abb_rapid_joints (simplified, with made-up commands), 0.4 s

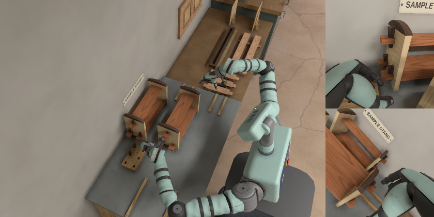R joints 78 95 -26 119 124 -109 83, 476 -307 1092, 0 0 -100, 100 0 0, 60, tips 12 -10 103, 13 89 104, 5 36 62. L joints 83 58 -62 93 78 -49 101, 663 87 929, 7 -70 -71, -98 -18 8, 14, tips 13 -21 105, 13 -58 105, 6 -36 62. Torso joints 156. Base. Camera 204 806 2363, 27 -54 -80, -91 -42 -3
T_ROB_R: MoveAbsJ [78.3,95.4,-26.3,119.4,124.4,-108.5,82.7], v10, fine, tool0;
T_ROB_R: g_MoveTo 60.2;
T_ROB_R: Set_thumb [12.4,-10.1,103.3];
T_ROB_R: Set_index [12.6,88.9,103.8];
T_ROB_R: Set_middle [5.1,36.5,62.4];
T_ROB_L: MoveAbsJ [83.2,58.2,-62.2,93.1,78.4,-49.1,101.1], v10, fine, tool0;
T_ROB_L: g_MoveTo 13.8;
T_ROB_L: Set_thumb [13.0,-20.7,104.7];
T_ROB_L: Set_index [12.8,-57.8,105.2];
T_ROB_L: Set_middle [5.6,-36.5,61.9];
Set_torso [156.3];
Set_base [0.0,0.0,0.0];

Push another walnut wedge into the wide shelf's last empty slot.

T_ROB_R: MoveAbsJ [78.3,95.5,-26.3,119.4,124.5,-108.5,82.7], v10, fine, tool0;
T_ROB_R: g_MoveTo 60.0;
T_ROB_R: Set_thumb [12.6,-9.5,103.6];
T_ROB_R: Set_index [12.5,89.1,104.2];
T_ROB_R: Set_middle [5.1,36.5,62.5];
T_ROB_L: MoveAbsJ [82.2,54.0,-55.4,66.8,109.0,-50.5,57.3], v300, fine, tool0;
T_ROB_L: g_MoveTo 13.7;
T_ROB_L: Set_thumb [13.2,-20.8,104.7];
T_ROB_L: Set_index [12.3,-58.1,105.2];
T_ROB_L: Set_middle [5.6,-36.1,61.3];
Set_base [0.0,-0.1,0.0];
